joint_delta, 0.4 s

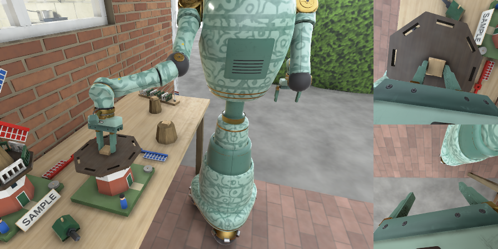R joints -37 -3 20 133 150 118 123, 133 -319 887, -1 0 -100, 0 100 0, 110. L joints -53 2 103 61 68 -89 -104, -433 526 933, -24 5 -97, 22 97 -1, 40. Torso joints 476. Base. Camera -1036 196 1402, 86 5 -51, 6 -100 -1

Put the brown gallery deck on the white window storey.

L498499501506502496505490 B500500500
